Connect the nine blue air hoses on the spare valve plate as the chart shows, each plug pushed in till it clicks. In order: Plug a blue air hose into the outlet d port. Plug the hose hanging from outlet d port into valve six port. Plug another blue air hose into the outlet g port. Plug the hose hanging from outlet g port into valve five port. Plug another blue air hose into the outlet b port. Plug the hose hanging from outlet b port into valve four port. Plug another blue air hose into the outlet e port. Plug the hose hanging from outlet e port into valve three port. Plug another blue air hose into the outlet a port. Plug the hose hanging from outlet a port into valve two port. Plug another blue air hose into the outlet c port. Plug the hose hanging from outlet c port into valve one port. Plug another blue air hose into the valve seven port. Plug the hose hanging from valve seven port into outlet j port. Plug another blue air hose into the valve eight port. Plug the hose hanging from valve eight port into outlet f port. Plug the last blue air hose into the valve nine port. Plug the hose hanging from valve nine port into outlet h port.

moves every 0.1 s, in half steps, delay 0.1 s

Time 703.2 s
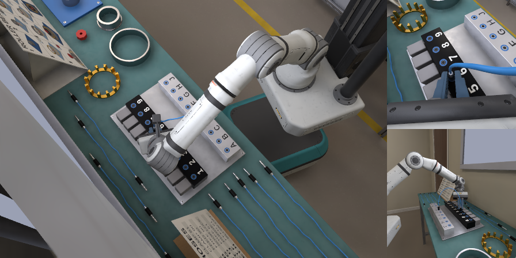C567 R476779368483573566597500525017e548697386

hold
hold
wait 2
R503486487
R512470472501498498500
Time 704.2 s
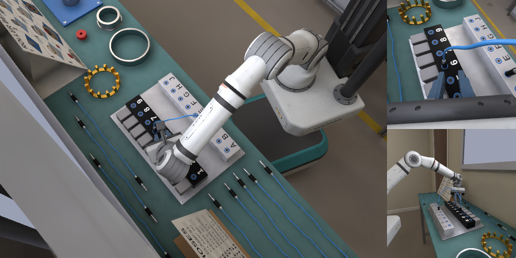C567 R485772359481573566591487540025e553695384

R602500464520430448500
R597500467522428447500
R592500471523428445500
R588500472525428444500
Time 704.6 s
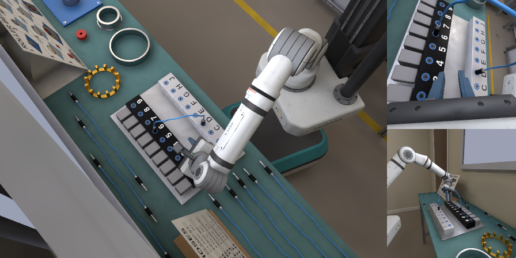C567 R505771351474571565549452572025e565689383

R584500473526430446500
R584500473528430448500
R582500473530430447500
R582502473530430447500
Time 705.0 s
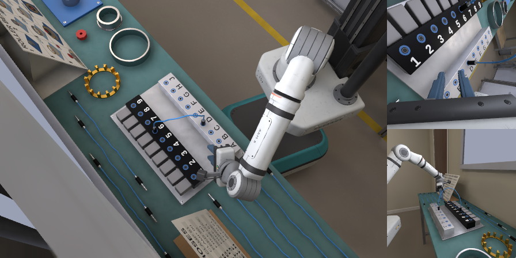C567 R523771346468570564488430570025e575685382

R580504472532430447500
R582504473534430446500
R584506473534432448500
R584508473536432448500
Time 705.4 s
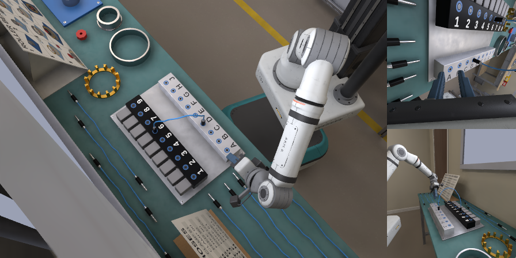C567 R539772340463568563434433533025e584684380

R587510470537432450500
R591514469539432449500
R597516469541434449500
R599520469541434451500
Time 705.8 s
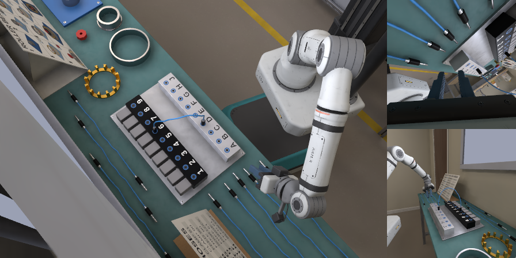C567 R558774334457566561410461479025e593685376

R596526472538442455500
R583532479532452463500
R545538497519472477500
R509538512508488490500
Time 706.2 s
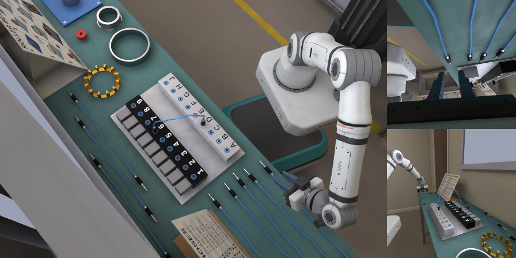C567 R576780329452564560420497440025e603689371

R493526514
hold
R500500500500500500500
hold
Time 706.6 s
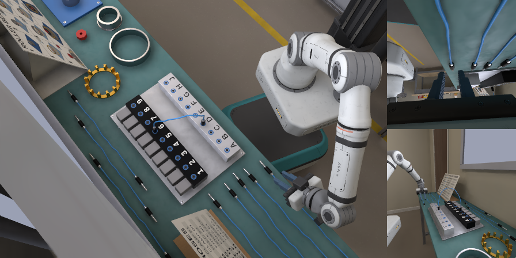C567 R576785331452564560422500438025e603690369

R499500502
R490510511500498500500
R481522521
R472532530
R471534532500498500500
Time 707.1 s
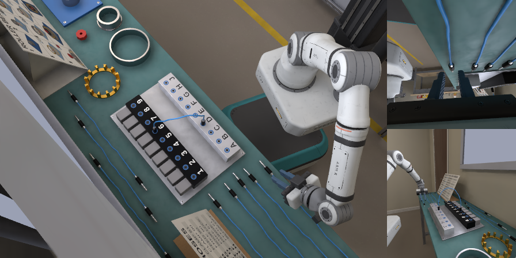C567 R574787333452564560422500437025e603689370

R478528526
R486520518
R492512510
hold
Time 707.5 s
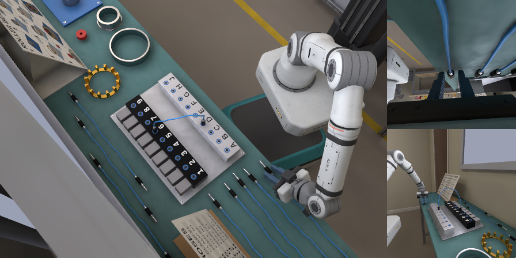C567 R569792338451564559423500437025e600689370

R497504503502500500475
hold
R497504503500500500500
hold
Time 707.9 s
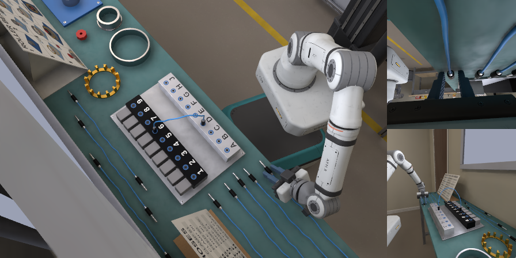C567 R569792338451564560423500436025e600689370

R499504504
hold
hold
hold
R502484500
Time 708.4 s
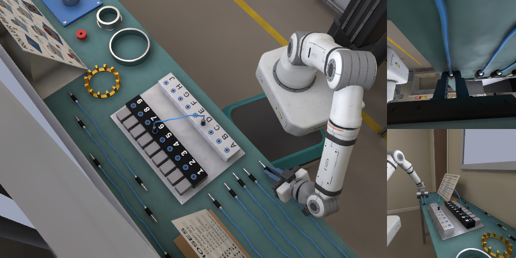C567 R569793339451564559423500436013e600689370

R508462500
R513430517
R513408542
R502396567
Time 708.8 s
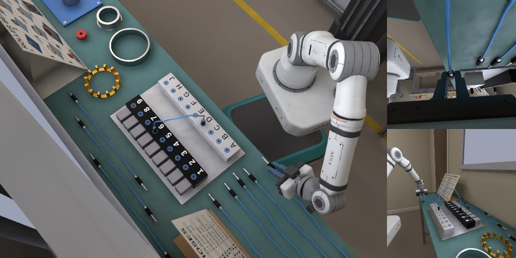C567 R571783341451564559423500436013e601685374

R490398585
R464418594
R436442598496502499500
R414470594473506490500
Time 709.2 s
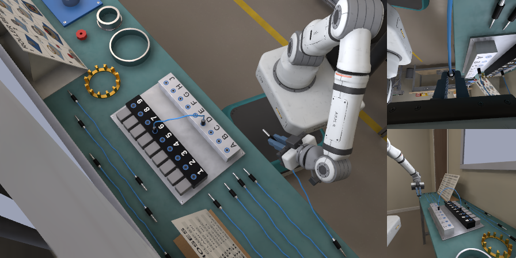C567 R566764358452565559423500436013e601672396

R404488588448508482500
R405496581432512476500
R409500572430514474500
R412500561434518475500
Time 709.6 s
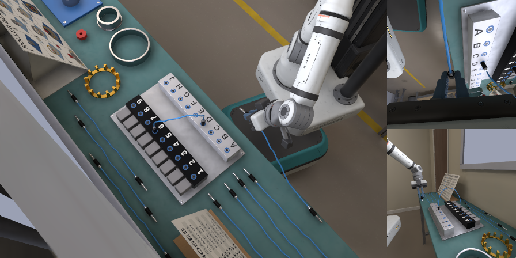C567 R548762376466588533418489444013e599664426

R413500555439520478500
R409498549443520479500
R404498545443520477500
R399498540442520475500
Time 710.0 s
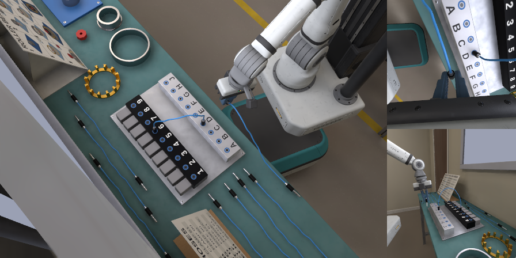C567 R530762387484599496409484463013e606663440

R388500538437522472500
R382500540435520469500
R387506536439516470500
R404512530449512476500
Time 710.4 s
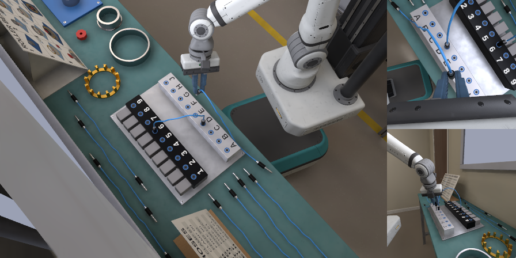C567 R508762395501589454402493482013e591664435

R439524519465508484500
R471534509482504492500
R492526502
hold
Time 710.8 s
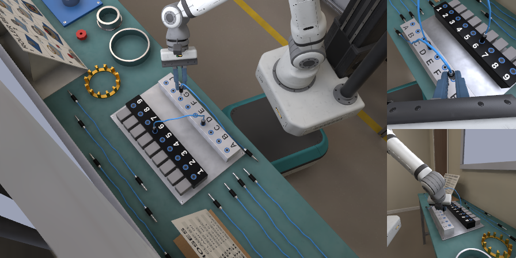C567 R497768398507576436401500488013e570669437

hold
hold
hold
R499508496499500496500
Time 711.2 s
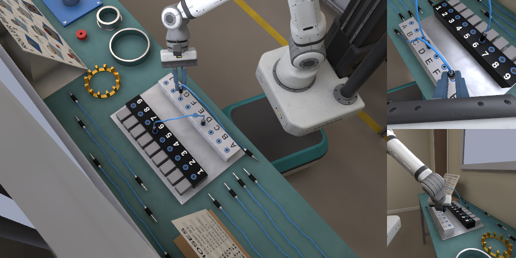C567 R497768398507577436401499488013e569669437

R497514495497500495500
R497516495
R498512499
R500510500
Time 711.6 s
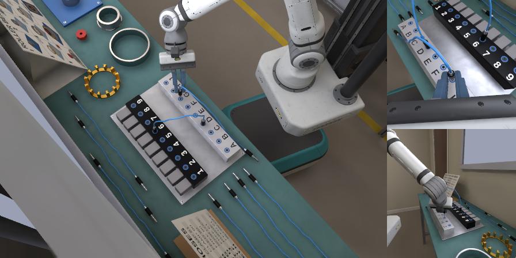C567 R496771397509575435401502488013e566670437

R500514500
R500516500
R502516500
R500510500
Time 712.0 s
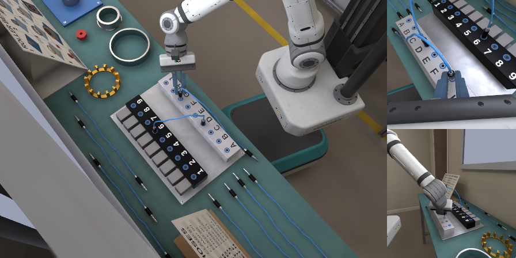C567 R496774397509575435401502488013e564671437

hold
hold
hold
hold
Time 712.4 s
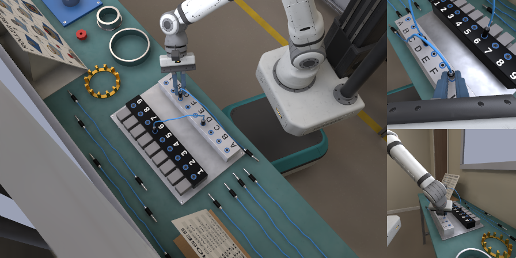C567 R496774397509575435401501488013e563671437

hold
R500512500
R500520500
R500528500
R500528500
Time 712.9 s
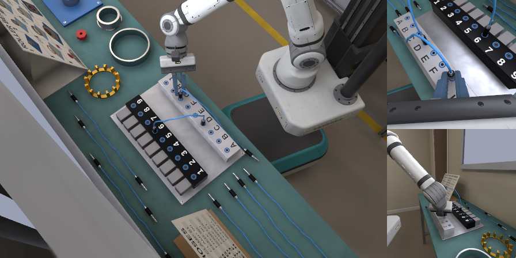C567 R496776397509575435401501488013e562672437

R500532500
R500530500
hold
hold
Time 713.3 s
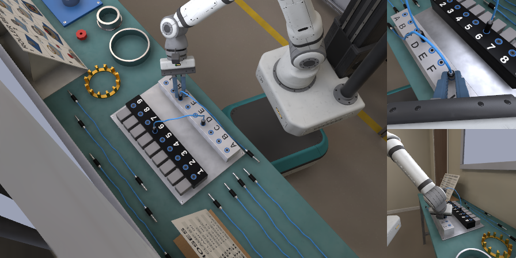C567 R496779397509574434401501488013e560673437

R500510500
R500502500
R500500500
hold
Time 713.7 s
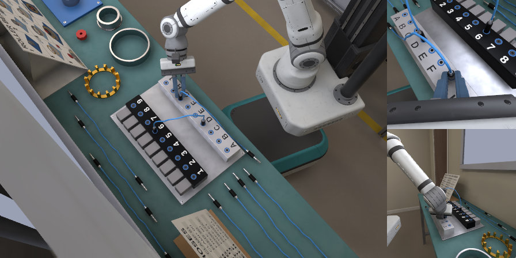C567 R496779397509575434401501488013e560673437

hold
R500500502502500500515
R500500502502500500512
hold
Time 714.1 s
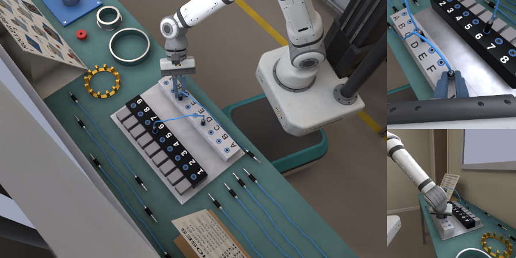C567 R496779397509575435401501488014e561673437

hold
hold
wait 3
R499484513500500500503
R502470526500502498500
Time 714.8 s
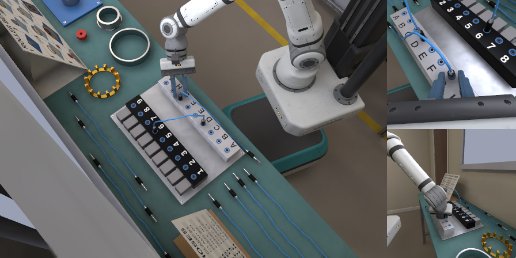C567 R497779398509576435401502488025e561672437

R523462542505510488500
R552466545512522474500
R582478523521538460500
R601492493529550450500
